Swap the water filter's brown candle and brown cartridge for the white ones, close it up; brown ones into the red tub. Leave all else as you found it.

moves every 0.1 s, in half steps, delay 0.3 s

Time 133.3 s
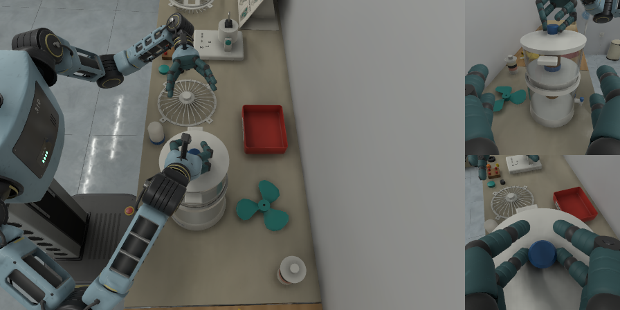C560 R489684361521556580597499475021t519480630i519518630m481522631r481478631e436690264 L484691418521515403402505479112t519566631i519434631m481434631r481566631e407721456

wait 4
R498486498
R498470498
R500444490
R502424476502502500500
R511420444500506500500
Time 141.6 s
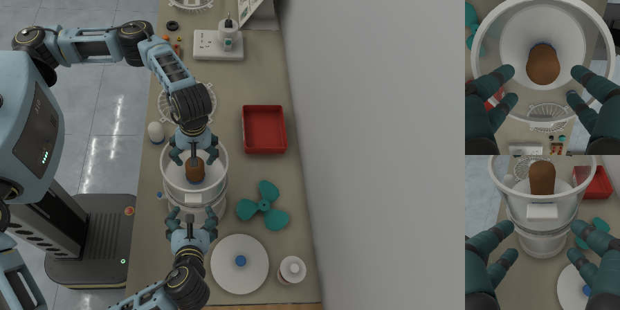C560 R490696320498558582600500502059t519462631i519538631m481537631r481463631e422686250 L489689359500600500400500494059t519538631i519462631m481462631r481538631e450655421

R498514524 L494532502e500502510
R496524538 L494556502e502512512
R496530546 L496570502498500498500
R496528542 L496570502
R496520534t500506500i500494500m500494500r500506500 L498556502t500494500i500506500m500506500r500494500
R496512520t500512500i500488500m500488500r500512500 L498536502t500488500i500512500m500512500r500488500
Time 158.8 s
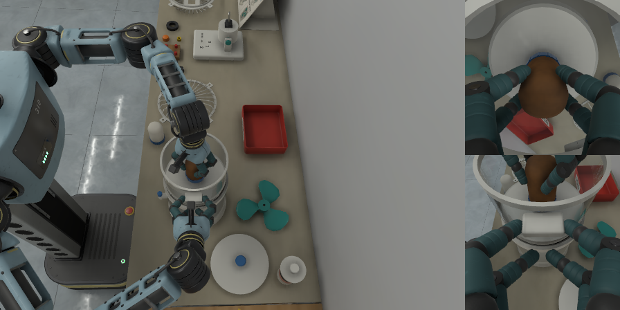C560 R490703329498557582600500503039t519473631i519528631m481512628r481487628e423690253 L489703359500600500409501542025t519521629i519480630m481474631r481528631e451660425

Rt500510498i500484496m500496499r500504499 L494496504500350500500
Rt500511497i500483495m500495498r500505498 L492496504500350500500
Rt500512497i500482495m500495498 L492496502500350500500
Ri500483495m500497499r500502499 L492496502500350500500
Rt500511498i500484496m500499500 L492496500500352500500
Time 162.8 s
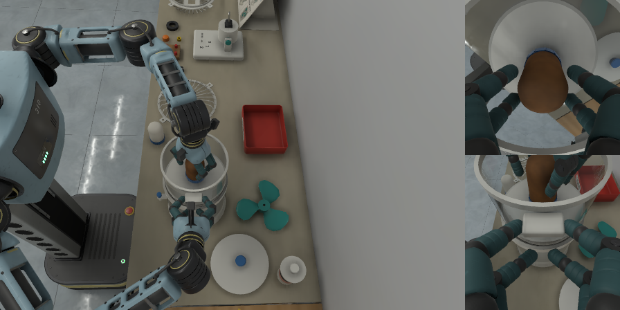C560 R490703329498557582600500503039t519474631i519529631m481514628r481486628e423690253 L489702359500600501569501428051t519534631i519466631m481466631r481534631e451658424

Rt500511498i501482496m500496499r500504499 L496498502498650500500
Rt500512497i501480495m500495498r500506498 L496500502500650500500
Rm500495498 L498500502500650500500
Rt500511497i501482495m500498499r500502499 L498500502500650500500
Rt499509498i501484496m500502501r500498501 L498498502500650500500
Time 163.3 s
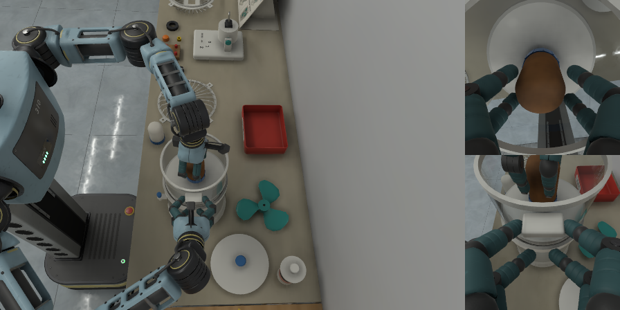C560 R490703329498557582600500503039t519473631i519528631m481514628r481486628e423690253 L488702359500600500463500407051t519534631i519466631m481466631r481534631e451658425

Rt499508499i501486497m500505502r500496502 L498498504500650500500
Ri501487497r500495502 L498498504500650500500
Rt500507498i501488497m500504501r500496501 L498500502500650500500
Ri501489498m500503501r500496501 L498500502498650500500
Rt500506499i501489498m500503501 L498500502498650500500
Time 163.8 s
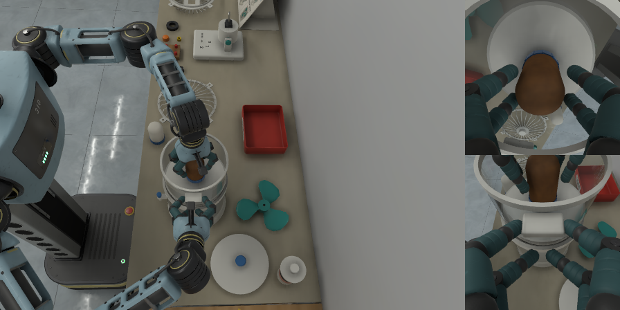C560 R490703329498557582600500503039t518473631i519528631m481512628r481487628e423690253 L488702359500600500403500475051t519534631i519466631m481466631r481534631e451659425

Rt500508499i501486497m500499500r500501500 L498498502500624500500t500488500i500512500m500512500r500488500
Rt500512498i501481495m500494498r500507498 L498498502500576500500t500491499i500514498m500514498r500486498
Rt500513497i501479494m500492497r500508497 L498498502500532500500t500497500i500504500m500504500r500496500
Rt500512497i501482495m500495498r500505498 Lt500501500i500501500r500501500
Rt500509497i501485496m500502500r500498500 Lt500484496i500521494m500523493r500476493
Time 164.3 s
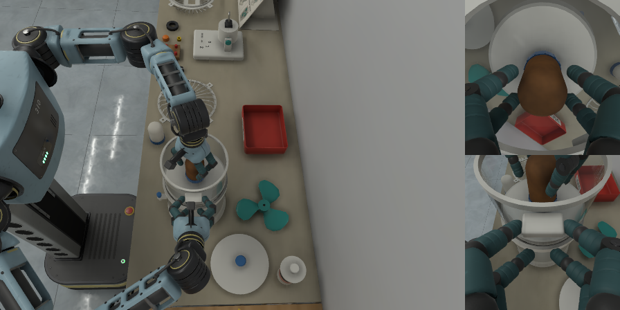C560 R490703329498557582600500503039t519473632i519528631m481517630r481483629e423690253 L489702359500600499427501569047t519532631i519468631m481468631r481532631e451659425

Rt500507498i501488497m500506502r500494502 Lt500470488i500541479m500543479r500456479
Rt500506499i501490498m500508502r500492502 Lt500463480i500550464m500552464r500447464
Rt500507499i501488498m500504502r500496502 Lt500469485i500544472m500546472r500453472
Rt500511498i501482496m500497499r500503499 L496498502500492500500t499476490i500536480m500539480r500461480
Rt500514497i501478494m500491497r500509497 L496498502500456500500t498481493i500531485m500533485r500466485
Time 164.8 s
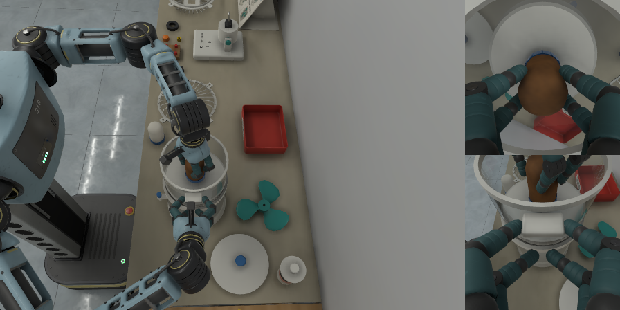C560 R490703329498557582600500503039t519473631i519528631m481514628r481486628e423690253 L489702359500600499438500578030t519523630i519477630m481475631r481526631e451659425

Ri501478494 L498498502500414500500r500467485
Rt500512497i501481495m500496499r500504499 L498496502500380500500i500530486
Rt500509498i501484496m500503501r500497501 L498496502500366500500t499478492i500534483m500537482r500463482
Rt500507498i501487497m500507502r500493502 L496496502500360500500t499476490i500538480m500541479r500459479
Rt500506499i501490498m500509503r500491503 L496496502500358500500t499473488i500541476m500544475r500456475
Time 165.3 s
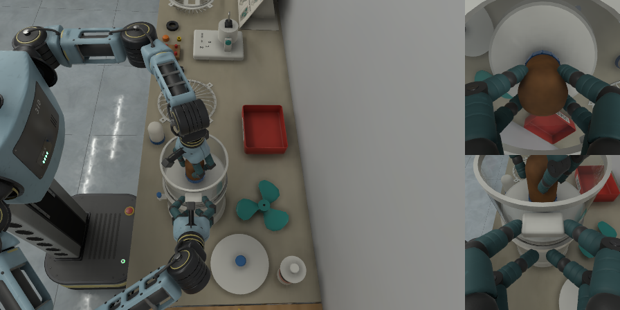C560 R490703329498557582600500503038t519473631i519528631m481510627r481489627e423690253 L489702359501600500424501565029t520523630i519477630m481475631r481526631e451659425

Rt500505499i501491498m500508502r500492502 L496496502500358500500m500543475
Rt500508498i501487497m500501500r500499500 L496496502498358500500i500540476m500542476r500457476
Rt500512497i501482495m500494498r500506498 L496496502498358500500t498474489i500540477
Rt500515496i501477493m500488496r500512496 L496496502500358500500
Rt500515496i501475492m500488496r500512496 L496496502500358500500i501539477m501542477r501458477
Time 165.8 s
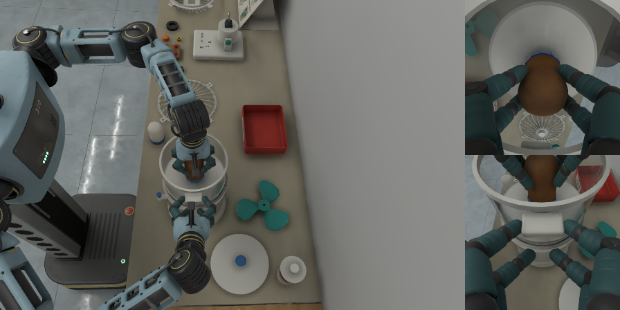C560 R490703329498557582600500503039t519473631i519528631m481517629r481483629e423690253 L489702359500600500403500476029t520523630i519478630m481475631r481526631e451659425

Ri501477493m500494498r500506498 L498496502500358500500
Rt500512497i501480494m500501500r500499500 L496496502500358498500
Rt500509498i501484496m500506502r500494502 L496496502500358498500
Rt500507499i501487497m500509503r500491503 L496496500500358500500
Rt500506499i501489498m500509503r500491503 L496496500500358500500t499475490i501539478m501541478r501458478
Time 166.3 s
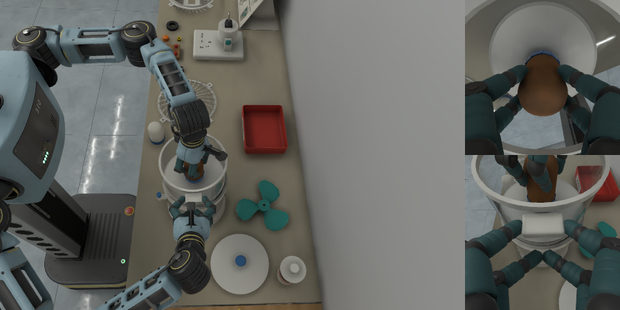C560 R490703329497557582600500503038t519474631i519528631m481507626r481493626e423690253 L489702359500600500466500406029t519523630i519478630m481475631r481526631e451658425

Rt500507499i501488497m500505502r500495502 L498496500500358500500
Rt500510498i501484496m500498500r500502500 L498496500500364498500
Rt500512498i501480495m500494498r500506498 L498496500500400498500
Rt500513497i501480494m500493497r500507497 L498494502
Rt500512497i501481495m500496498r500504498 L498492502t498476490i501538479m501541478r501459478
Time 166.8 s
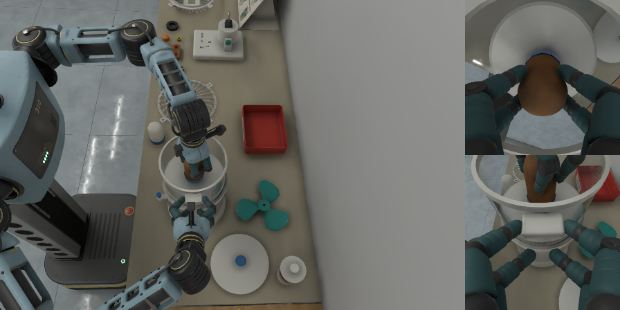C560 R490703329497557582600500503039t519473631i519528631m481516629r481484629e423690253 L488701359499600501559501419029t520522630i519478630m481475631r481526631e450657425

Rt500509498i501484496m500501500r500499500 L498490502
Rt500508499i501486497m500505502r500495502
Rt500507498i501488497m500507502r500493502 Lt499478491i501535481m501538481r501462481
Rt500507499i501488498r500494502 Lt499483494i501528487m501530487r501469487
Ri501488497r500497501 Li501528488m501531487r501469487
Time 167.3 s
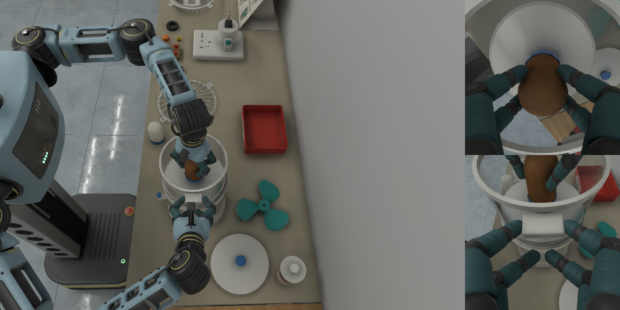C560 R490703329498557582600500503038t519474631i519528631m481510627r481489627e423690253 L489701359500600501588500452029t520523630i519478630m481475631r481526631e450656424

Rt500509498i501485496m500498500r500502500 Li501529487m501532486r501468486
Rt500513497i501480494m500493498r500507498 Li501529487m501532486r501468486
Ri501480495 L498492502i501530487m501532486r501467486
Rt500512497i501481495 L496480502i501530486m501532485r502467485
Rt500510498i501484496m500501500r500499500 L496460502i502530486m502533485r502467485
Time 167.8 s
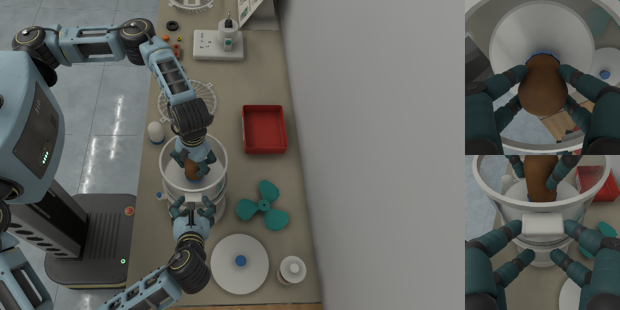C560 R490703329498557582600500503039t519473632i519528631m481516629r481484629e423690253 L489700359500600500588500452029t520523630i519477630m481475631r481526631e450656425

Rt500508499i501486497m500505502r500495502 L496436502i502530486m502533485r502467485
Rt500506498i501489497m500507502r500493502 L498410502t498481493i502532485m502534484r502465484
Rt500506499i501490498m500507502r500493502 L498392502502504496500t498478492i502536482m502538481r502461481e486438474
Ri501490498 L498386504504510492500t498475490i502539478m502542477r502458477e478424476
Rt500509499i501486497m500499500r500501500 L498390506508516488500t499474489i502540476m502543475r502456475e472420476
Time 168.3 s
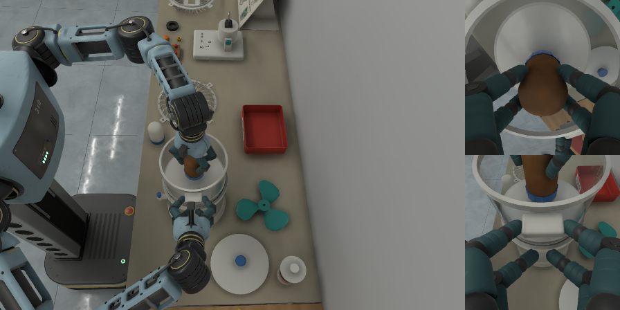C560 R490703329497557582600500503039t519473632i519528631m481513628r481487628e423690253 L488694359500600500588500452029t520523630i519477630m481475631r481526631e450654424

Rt500513497i501480494m500492497r500508497 L506408516510524484500i502540476m502543475r502457476e474434486
Rt500515496i501476493m500488496r500512496 L518430532512530480500i502540477m502542476r502457476
Rt500513496i501478494m500492497r500508497 L533456554512536478500t498475489i502539477m502542476r502457476
Rt500511497i501482495m500499500r500501500 L547480576512540478500t498475490i502539478m502542477r502458477
Rt500508498i501485496m500506502r500494502 L557504591512544478500i502539478m502541477r502458477
